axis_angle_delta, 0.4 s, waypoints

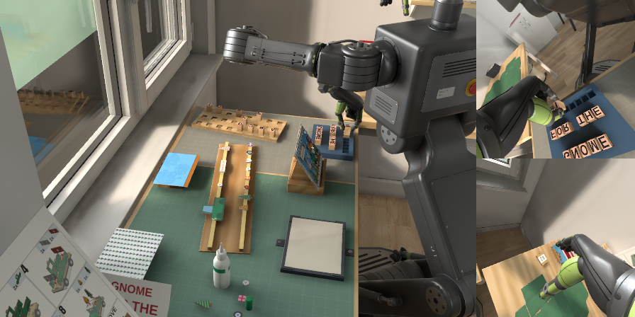R 448 -204 363, 0 0 -100, 100 0 0, 96, tips 15 -12 123, 21 106 124, 4 106 125, -13 107 122, -28 104 102. L 262 54 65, 1 -1 -100, 57 82 -1, 5, tips 16 -33 124, 16 -62 125, 6 -45 63, -10 -42 56, -22 -42 51. Base. Camera -885 923 853, 77 -33 -55, -39 -92 1

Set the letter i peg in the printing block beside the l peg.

right position: 0.0 0.0 0.0
left position: 0.0 0.0 -2.2; rotation: -0.13 -0.28 -0.95 0.1; gripper: 0.0; thumb: 0.1 -1.0 -0.3; index: 0.1 1.0 -0.3; middle: 0.0 0.0 0.0; ring: -0.1 0.0 0.1; little: 0.0 0.0 0.0
base: 0.0 0.0 0.0
